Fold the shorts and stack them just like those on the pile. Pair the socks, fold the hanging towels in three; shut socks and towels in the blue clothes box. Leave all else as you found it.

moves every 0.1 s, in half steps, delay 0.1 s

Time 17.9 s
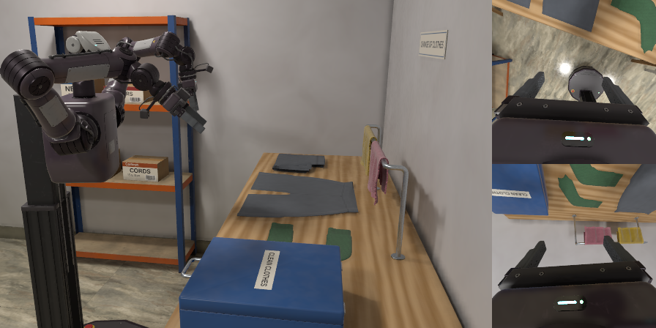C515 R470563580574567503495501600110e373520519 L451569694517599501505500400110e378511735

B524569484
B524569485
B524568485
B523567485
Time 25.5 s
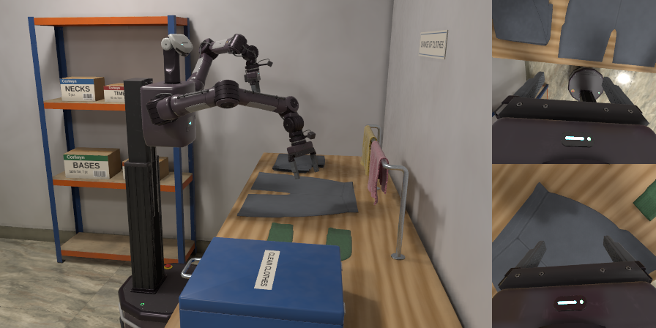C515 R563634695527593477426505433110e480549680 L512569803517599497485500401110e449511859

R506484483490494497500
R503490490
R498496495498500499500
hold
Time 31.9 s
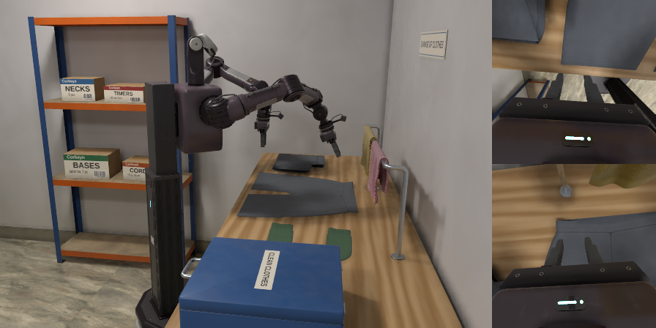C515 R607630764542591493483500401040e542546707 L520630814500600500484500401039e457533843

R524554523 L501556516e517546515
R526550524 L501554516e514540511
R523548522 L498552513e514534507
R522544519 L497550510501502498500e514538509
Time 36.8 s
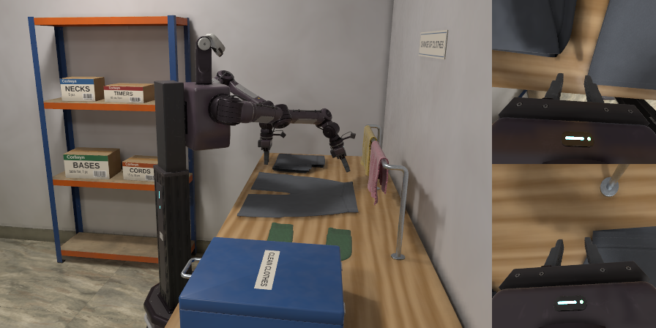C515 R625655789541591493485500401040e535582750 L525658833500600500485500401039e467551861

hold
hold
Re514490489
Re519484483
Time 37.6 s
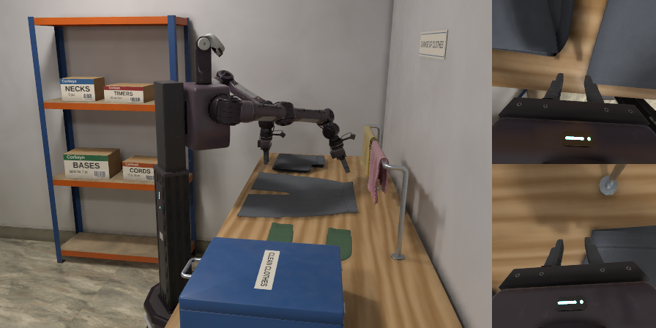C515 R624657787541591493485499401040e542577743 L525658832500600500485500401039e467551861

R486502469e532496444 L490504475e513504495
R486508460502500501500 L486504469500502500500
R487512454502502501500 L486506464
R486518451500502500500 L484510464500502500500
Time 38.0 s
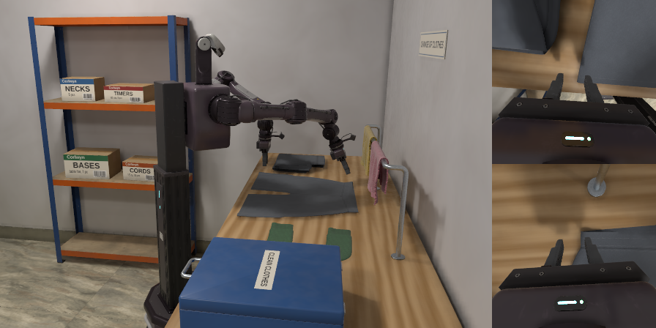C515 R623657780542591493484500401040e551574727 L523659826500600500484500401039e468552861

R491516464500502500500 L491510473500502500500
R497520483 L494518488
R502522496 L498524499
R502522501 L497526501
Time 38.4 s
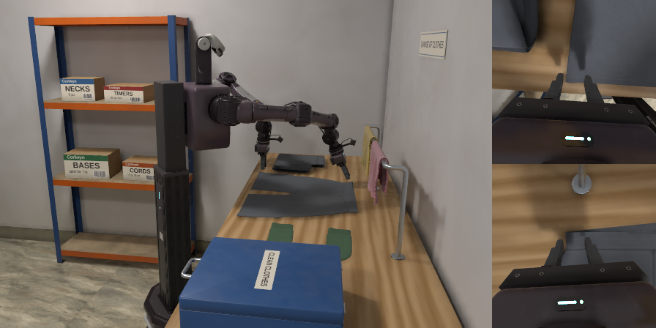C515 R622661773542591493482500402040e554575719 L521662821500600500482500402039e471554860

R501516498 L497518501
L498504499
hold
hold
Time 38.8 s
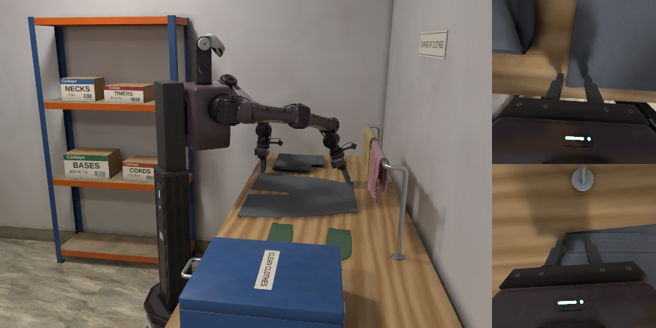C515 R623665773541591493482500402040e553577720 L521666821500600500482500402039e472556860

hold
R498498499
hold
L500500500
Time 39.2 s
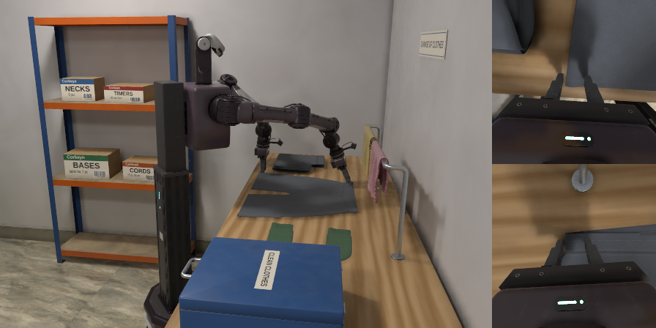C515 R623665773541591493482500402040e553577720 L521666821500600500482500402039e471556860

hold
hold
hold
R496500500 L498500499
R495502502 L498502499
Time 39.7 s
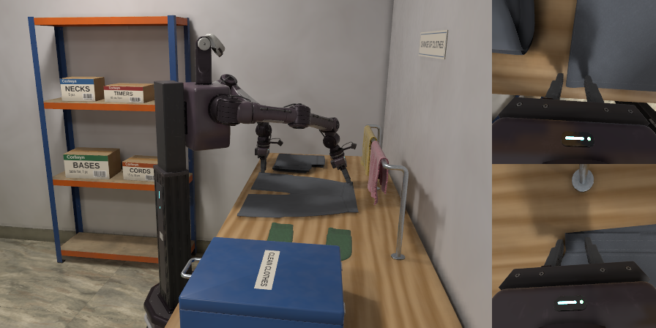C515 R623665773541591493483500402040e553577720 L521666821500600500482500402039e472556860

R495504502 L498504499
R498504499 L498504499
R499502497 L498502499
R499502497 L498502499
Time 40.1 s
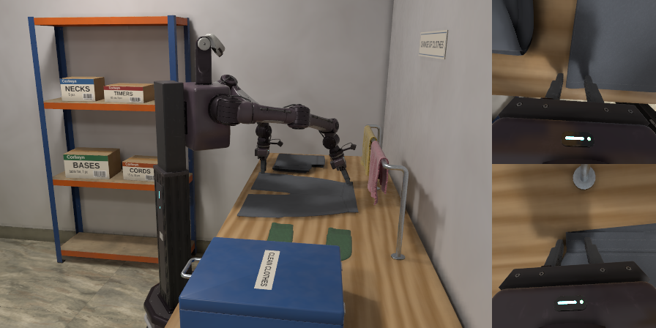C515 R623666774541591493483500402040e553578721 L521667821500600500482500402039e472557859

R500504496
R500504496 L498502499
R499504497 L498504499
R499504497 L498504499
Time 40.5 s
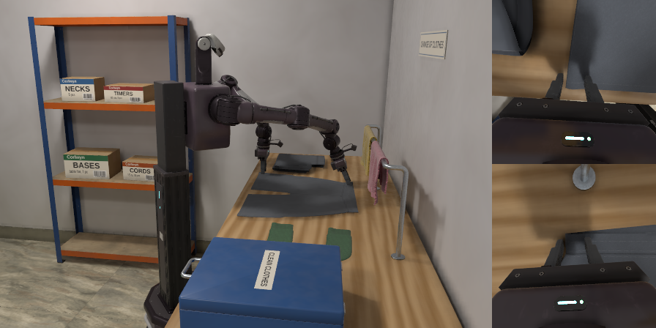C515 R623667774541591493483500402040e553579722 L521668821500600500482500402039e472557859

R499504497 L498504499
R499504497 L498504499
R499504497
R499502497 L498500499
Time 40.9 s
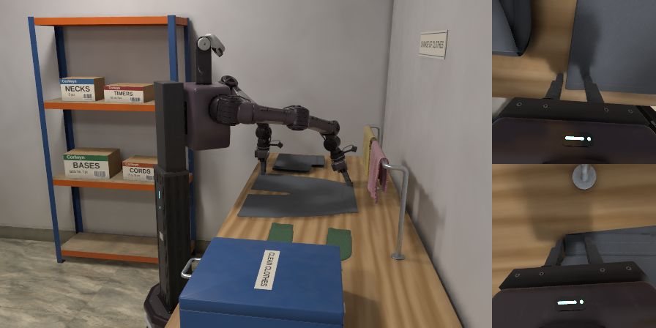C515 R624668774541591493482500402040e552580723 L521669821500600500482500402039e472558859

R499502497 L498502499
R499502497500500500495 L498502499500500500495
L498502499
R498502495501500498490 L497502496500500500491
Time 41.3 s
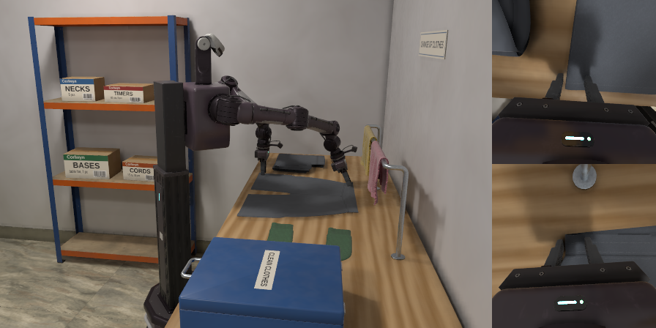C515 R624669774541591493483500402040e552580723 L521670821500600500482500402039e472558859

R499502493 L498502495
R499502493500500500490 L498502495502500501494
R498504495 L498502495
R498504495502500501495 L497504496500500500495
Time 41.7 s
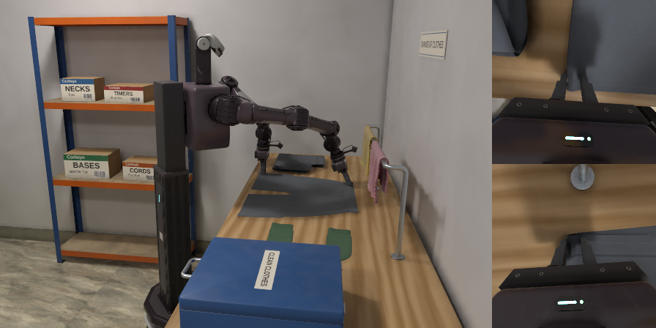C515 R624669773542591492482500402025e552580723 L521670820500600500482500402025e473559859

R497504492 L496504494
R499504493501500498495 L496504494500500500494
R498504490 L497504492
R499504493500500500494 L496504494499500502494
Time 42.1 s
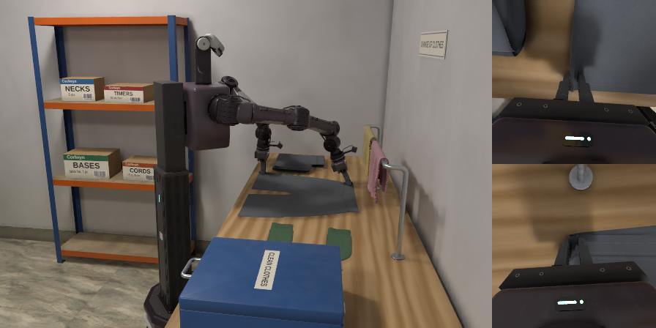C515 R624669772542590493482500402016e553580721 L521670820501600500483500402015e473559859

R500506491 L495504493
R499506493500500500497 L496504494500500500497
R498506490 L496504494
R498506490 L496504494
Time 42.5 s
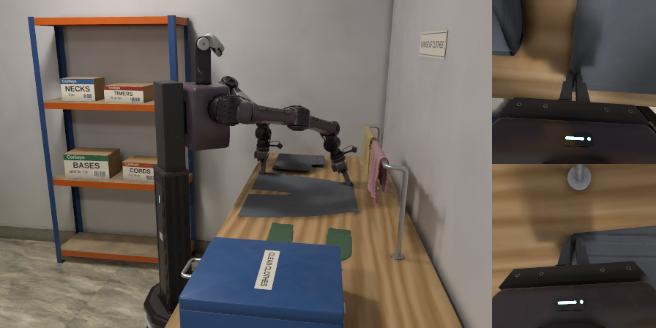C515 R624669771542590493483500402008e553580720 L521670819501600500483500402006e473559859

R498506490 L495504491
R497506488 L495504491502500501495
hold
hold
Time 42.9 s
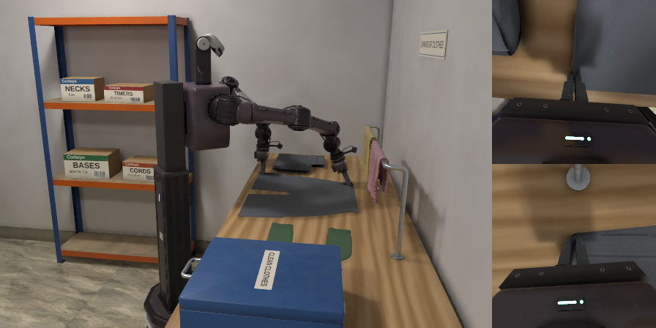C515 R624669770542590493483500402008e554579719 L521670818501600500483501401002e474559858

L495504496
hold
L497504496499502502500
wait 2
R500502491 L495494496
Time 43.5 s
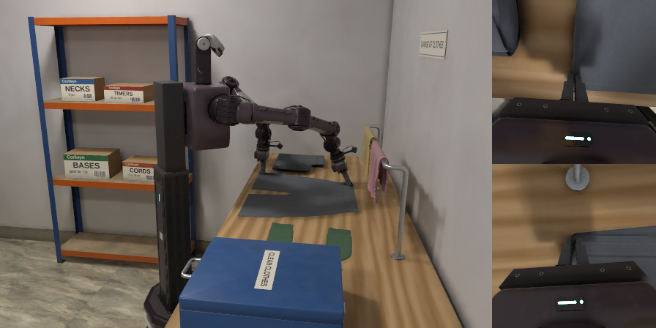C515 R624669770542590493483500402008e554579718 L521670818500600500482500402002e474559858

R498496490 L496482494
R497492492 L498474495
R498486495 L495472496
R498484495 L495472496
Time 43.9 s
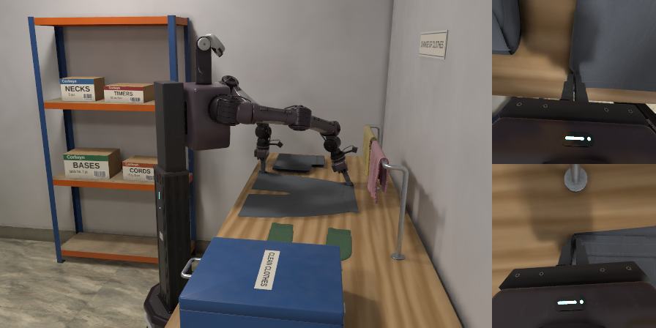C515 R624668769542591493483500402007e554579717 L520667817500600500482500402002e473557859

R498484495 L498472495
R497486496 L497474496
R497486496 L498472495
R496484494503502499500 L496464489
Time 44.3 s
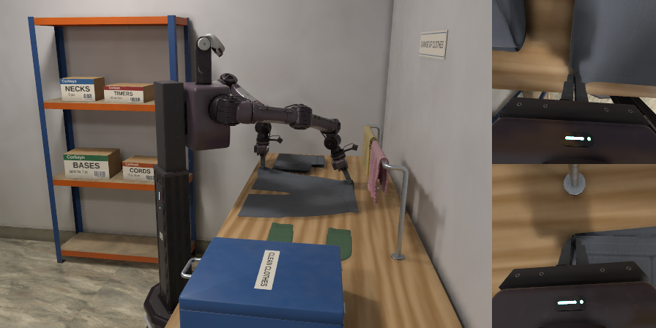C515 R624665769542591493482500402007e555577716 L520661816500600500482500402002e472555859

R495482491504504500500 L494456484503502499500e503472490
R496482489504504500500 L494452481504504500500
R496482489505504498500 L494450479504506500500
R498482490505504498500 L495452482504506502500
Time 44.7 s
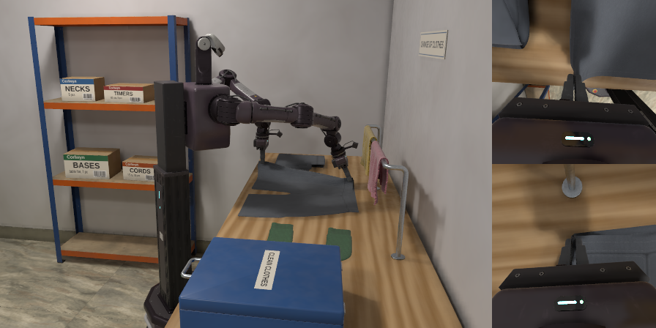C515 R623662768542591494480503402007e556575713 L519652813500600502481502402002e471549858

R497480492504504500500 L495452482504504502500
R495482491504504500500 L495452482503504499500
R495482491504504500500 L494452481503504499500e500470487
R495482491504504500500 L493454477503504499500e504460478
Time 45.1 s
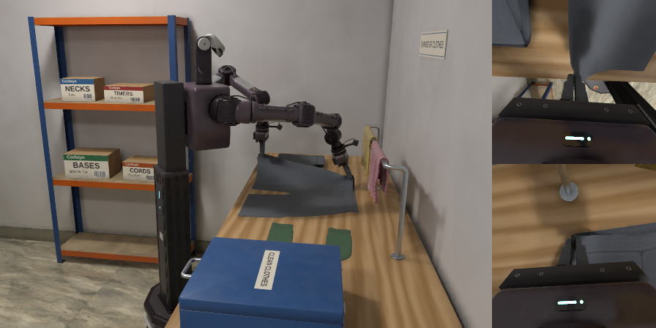C515 R623658766542591496477506403007e556574708 L519641809501600504477504403002e471544856

R497484492504502500500 L492458470e506454470
R497484492503502499500 L492462465502502501500
R497484492503502499500 L492462465504502502500
R496484494503502499500 L493460468503502499500
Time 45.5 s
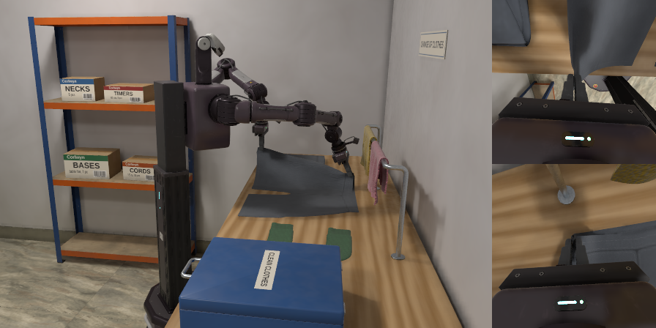C515 R623655764542591498475509404007e557572704 L518632803501600506475506403002e472535851

R495484491503502499500 L491460469503504499500e501468474
R495482493504502500500 L491460469e499456466
R497484492 L491464469502502501500e499464470
R498490495503502499500 L494478481
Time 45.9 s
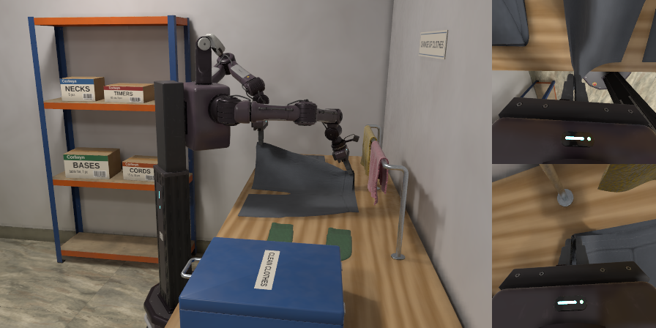C515 R623651763542591500474512404007e557571700 L517624796501600508473508404002e472527845

hold
hold
L497500501
hold
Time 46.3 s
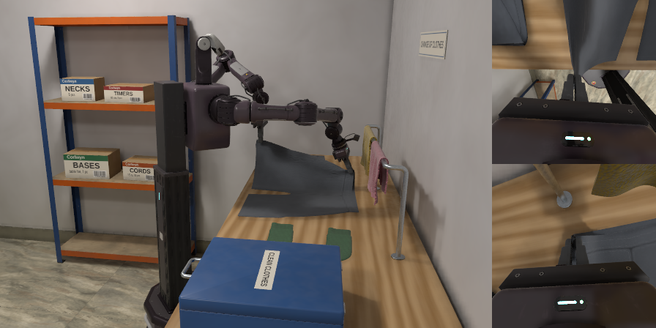C515 R623650762542591500473513405007e557570699 L516621793501600508473508404002e472525843

hold
R496496498 L496498500
R496496500 L494498499
hold
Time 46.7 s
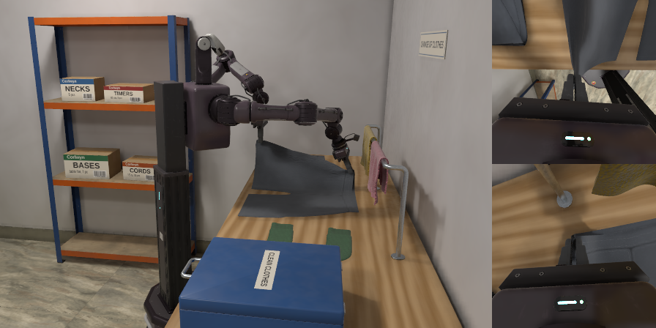C515 R622650762542591500473513405007e557570699 L516621793501600508473508404002e472525842

hold
L497498501
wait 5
B497496502
B492488504
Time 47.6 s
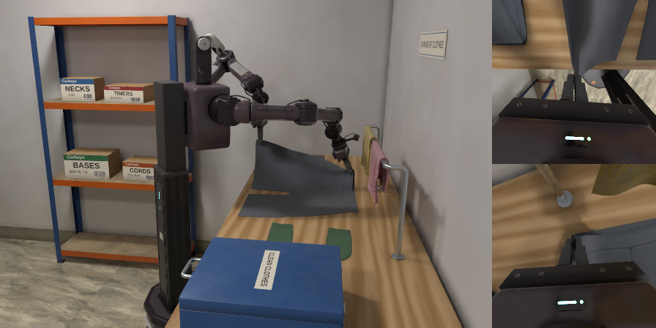C515 R622650762542591500473513405007e557570699 L516621793501600508473508404002e472525843

B486480507
B480473509
R497496492 B475466511
B471460514
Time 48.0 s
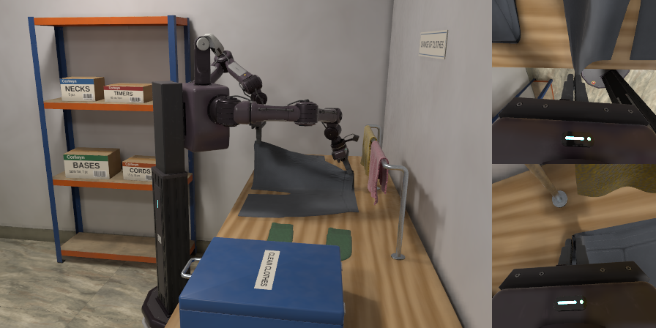C515 R621650757542591501475513404007e557570691 L513621786501600508474508404002e469525834

B468455516
B465451517
B463448518
B462446519
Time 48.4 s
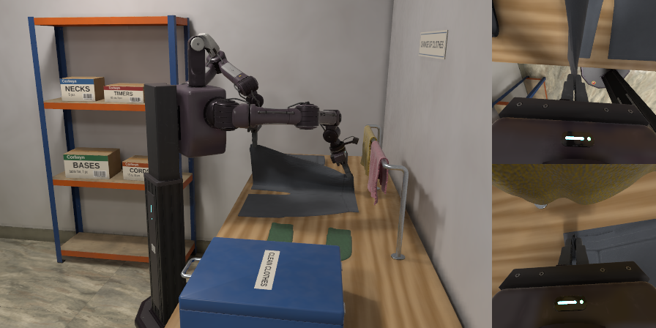C515 R616650741542591503479513403007e556570673 L508621765500600508479508403002e461525811

B461445519
B461445519
B462446519
B463448518
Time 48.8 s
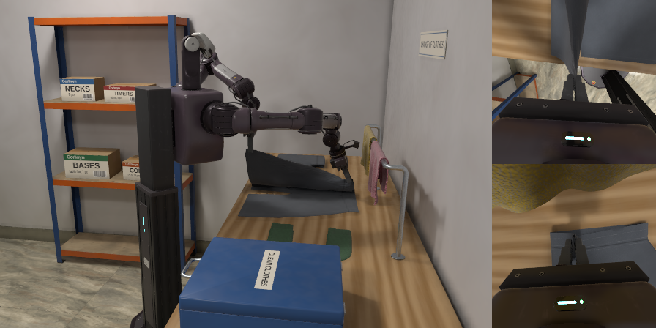C515 R613650722542591506485513402007e556570651 L503621739500600508485508402002e454525783

B465452517
B469456515
B473462513
B477468511
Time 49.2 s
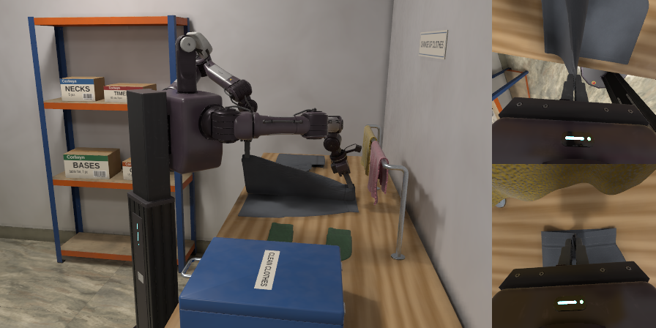C515 R610650704541591508490513401007e557570631 L500621716499600509490508401002e448525757

B482475509
B487482507
B492489504
hold
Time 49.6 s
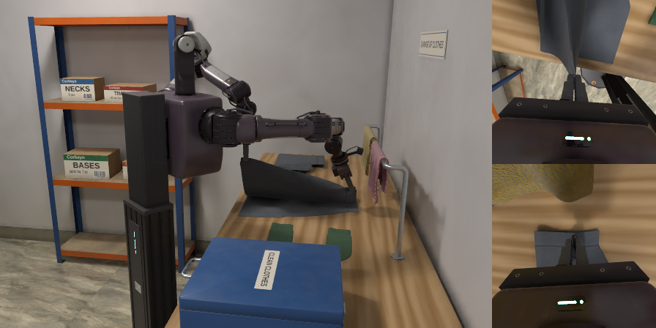C515 R609650695541591509493513401007e558570620 L499621703499600509493508401002e445525743

hold
hold
hold
hold
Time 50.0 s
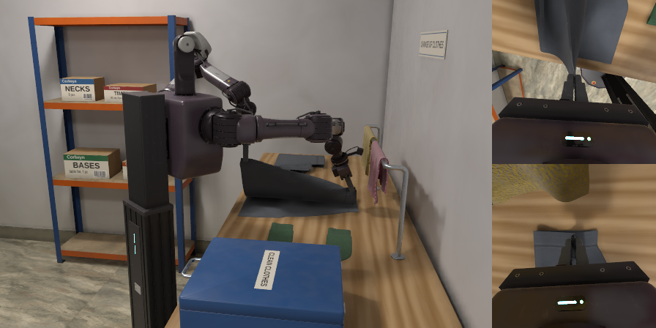C515 R609650695541591509493513401007e558570619 L499621703499600508493508401002e445525742

R497496496 L497498496
hold
hold
hold
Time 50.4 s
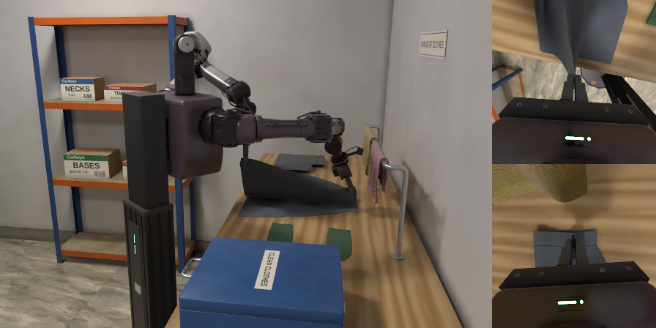C515 R609650694541591509493513401007e558570619 L499621702499600508493508401002e446525742

hold
hold
hold
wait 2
R497502496501502498500 L495514487501502498500
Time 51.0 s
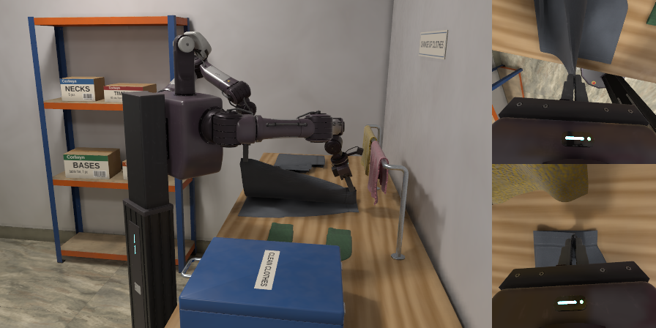C515 R609650694541591509493513401007e558570619 L499621703499600508493508401002e446525742

R498508495504504497500 L497530474503504499500
R498510495 L497536470504506500500
R501510494504504497500 L498536468504506497500
R498510495 L497536470504506497500
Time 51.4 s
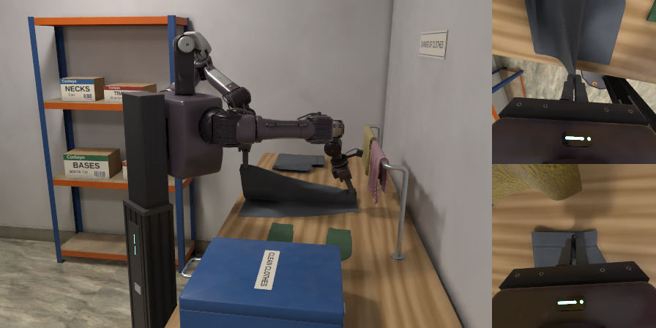C515 R609652694543590510491515402007e559571618 L498627697500599511489510401002e451527740

R497510496504504497500 L496534471504504497500
R500508496504504497500 L496534471504504497500
R501508494504504497500 L496536471503506499500e535514475
R498508495505502498500 L499534475503506499500
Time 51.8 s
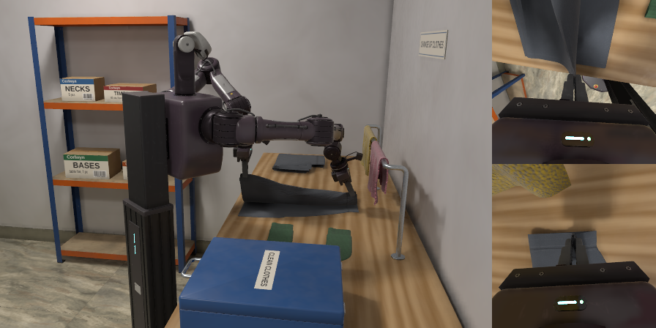C515 R610655693544589511488518402007e559573616 L498636691502599513486513402002e459531736

R497508496507502499500 L498532481504504500500
R499508497507504499500 L497532483
R499508497508502497500 L498532486503502499500
R498506499510502498500 L498532486504504497500
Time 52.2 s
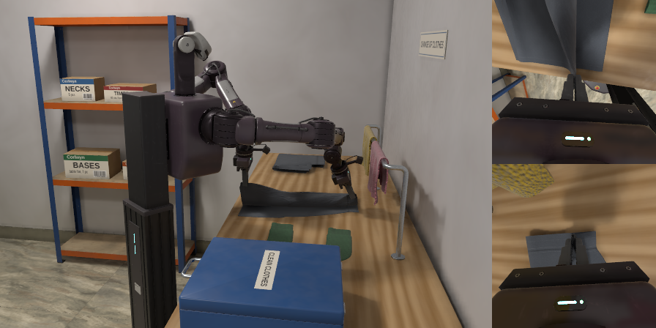C515 R610657692545588514486523404007e559574613 L498643686502599516483516403002e466534731

R497506496509502500500 L496532485505504498500
R497508496507502499500 L496532485504504500500
R500508496508502497500 L498532486504504500500
R499508497510502498500 L496532485503504499500
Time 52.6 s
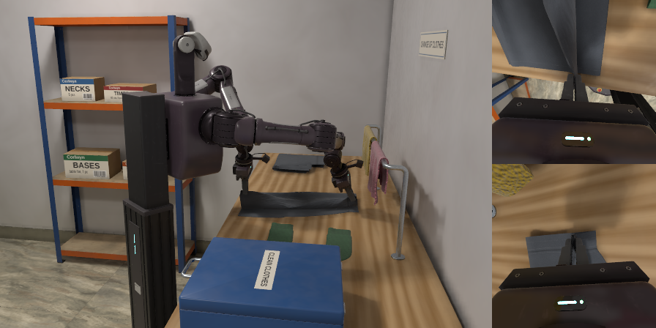C515 R610659691546586519485529405007e559576609 L498651683503598519480519404002e472539726

R499508497509502500500 L499532484503504499500e523516471
R499506497507502499500 L497528488504502500500e520514477
R498506499507502499500 L497524492
R498506499507502499500 L496522494503502499500
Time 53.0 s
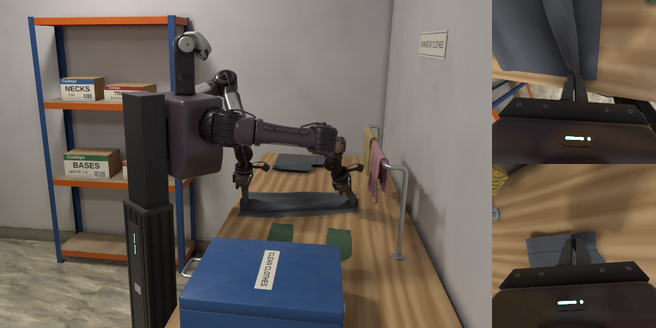C515 R610661691547585524484535408007e559577605 L499658680504598521478522405002e477543720

R498506499505500498500 L496522494503502499500e513528491
R497508496505500498500 L498522495504502497500e512536497
R499508497507502499500 L498522495505502498500e512534497
R499506497507502499500 L497522492e512530488
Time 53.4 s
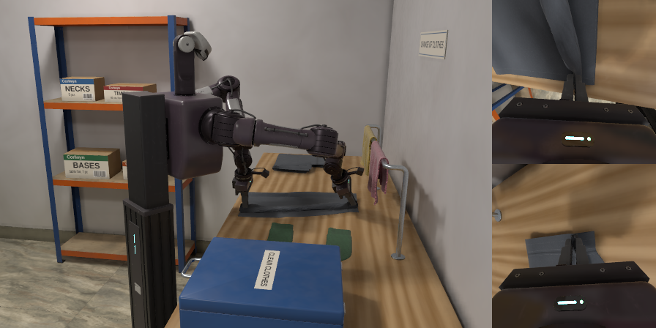C515 R610663690548583528484539410007e559579602 L498663679505597524477524406002e480549718

R499504497 L497520492503500499500e510532494
R498504499503500499500 L497512496e505520498
hold
hold
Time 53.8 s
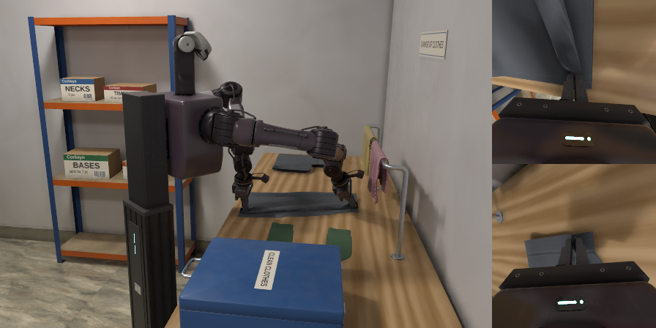C515 R611665690549582530483542411007e559580600 L499666678505597525477526406002e482554716

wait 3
R496498503 L496500503
R498498504 L498500504
hold
hold
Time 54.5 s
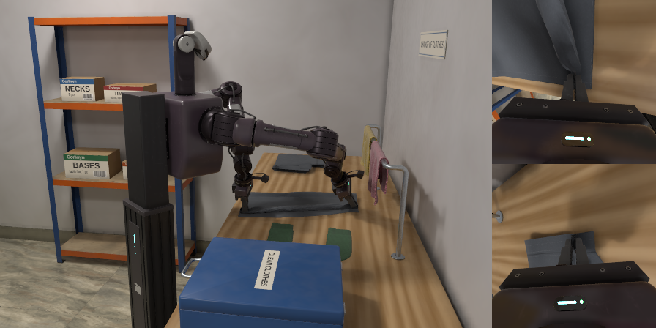C515 R611665690549582530483542411007e559580601 L499666678505597525477526406002e482554717

L497500501
hold
R498498499500500500505 L496500500500500500510
R496496498497500501500 L496500498499500502506
R497496496496500500510 L497500496499500502512
R497496496496500500500 L496498494
R496496494494500499516 L496498494498500499508
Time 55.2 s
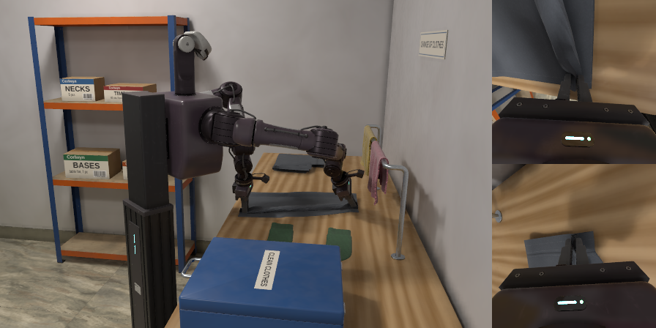C515 R611664690548583529483541410007e559579601 L498667678504597525477525406012e482555717

R495494493493500501500 L497498492496500500500
R495496491493500501506 L495498491496500500519
R497496492493500501500 L495498491496500500500
R494496488493500501500 L494498488493500501500
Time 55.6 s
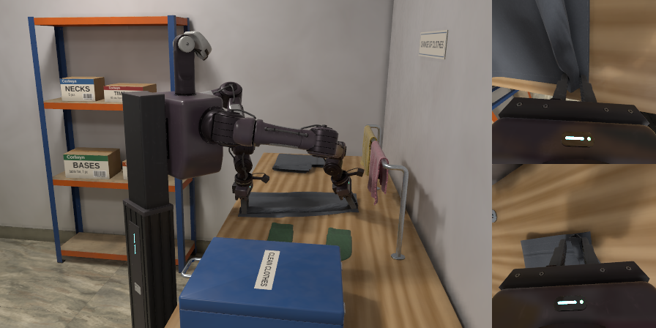C515 R610664688548584525483537409029e559579602 L498666676504597523477523405026e482555717

R493496483490500502500 L494498484490502502500
R493498479488500503500 L494498479488502503500
R491498478486500502500 L493498477486502502500e491512522
R491498478486500502500 L493498479486502502500e490524531
